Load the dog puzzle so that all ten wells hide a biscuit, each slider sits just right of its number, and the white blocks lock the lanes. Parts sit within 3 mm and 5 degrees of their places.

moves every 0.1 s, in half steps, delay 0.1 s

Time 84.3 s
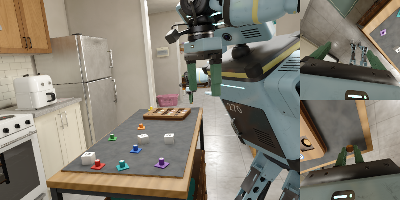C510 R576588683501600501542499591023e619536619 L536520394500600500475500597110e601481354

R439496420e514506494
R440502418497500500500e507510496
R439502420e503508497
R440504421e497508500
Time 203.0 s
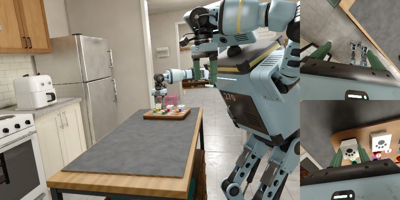C510 R513587675493600502591507459045e593532684 L552520455500600500475500597110e617480415

R503506500
R503508500499500496500
R500510500497500492500
R497514500497500492500
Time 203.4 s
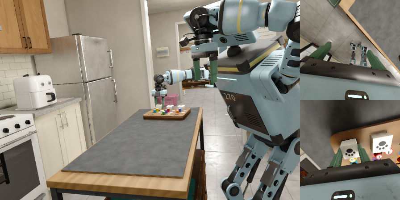C510 R513589675494600502591506459045e593532684 L552520455500600500475500597110e617480415

R497514500496500493500
hold
hold
hold
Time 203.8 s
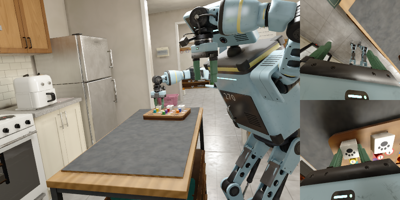C510 R513591675499600500591500459045e589531684 L552520455500600500475500597110e617480415

R500502500500500500511
hold
hold
hold
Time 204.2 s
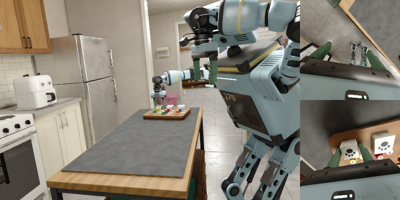C510 R513591675500600500591500459056e589531684 L552520455500600500475500597110e617480415

R500492500
R500480500
R500470500
R500468500
R504466496
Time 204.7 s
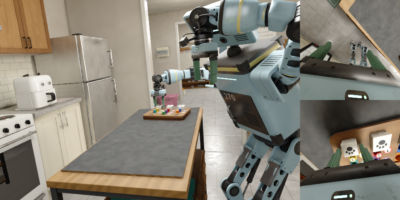C510 R513588675499600500591500459056e590531684 L552520455500600500475500597110e617480415

R513460490
R524448482
R537438472e521508501
R544434465501500499524e523512503
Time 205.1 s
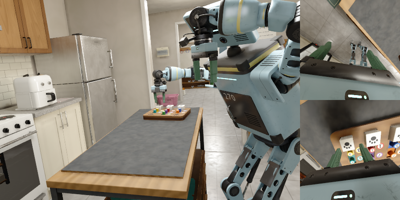C510 R515580673499600500591500459056e592531684 L552520455500600500475500597110e617480415

R547434462
R544438465
R541446467
R535454473e510490501 Le500500500
